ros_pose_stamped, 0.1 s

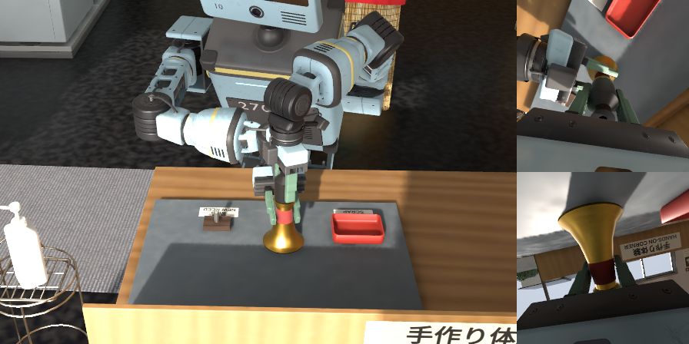R 633 154 88, 87 35 -34, -37 93 0, 40. L 624 151 151, 0 0 -100, 83 56 0, 43. Base. Camera 1740 388 933, -81 -21 -54, -26 97 0
right_pose: {position: {x: 0.6329, y: 0.1542, z: 0.0878}, orientation: {x: -0.155, y: 0.805, z: 0.109, w: 0.562}}
right_gripper: {position: 0.0399}
left_pose: {position: {x: 0.6235, y: 0.1510, z: 0.1514}, orientation: {x: -0.467, y: -0.884, z: 0.001, w: 0.001}}
left_gripper: {position: 0.0428}
base: {forward: 0.0000, left: 0.0000, turn_left: 0.000}

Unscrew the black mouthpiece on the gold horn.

right_pose: {position: {x: 0.6329, y: 0.1543, z: 0.0857}, orientation: {x: -0.155, y: 0.805, z: 0.108, w: 0.562}}
right_gripper: {position: 0.0260}
left_pose: {position: {x: 0.6246, y: 0.1508, z: 0.1503}, orientation: {x: -0.466, y: -0.885, z: 0.003, w: 0.001}}
left_gripper: {position: 0.0318}
base: {forward: -0.0001, left: -0.0001, turn_left: 0.000}
